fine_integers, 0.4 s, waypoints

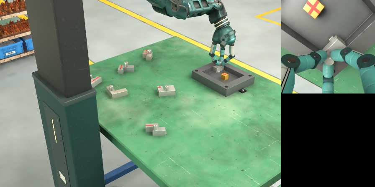R 589 -32 53, -1 0 -100, -18 98 0, 9, tips 0 -11 152, 12 7 151, -12 7 151. Base. Camera -546 -998 806, 50 69 -53, 80 -60 -2
58886,-3230,5315,2754,-31160,-10,923,0,-1087,15152,1205,696,15143,-1209,698,15141,0,0,0

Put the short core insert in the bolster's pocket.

58832,-3194,5300,2740,-31161,-14,0,0,-843,15003,804,445,14891,-813,450,14893,-8,0,4
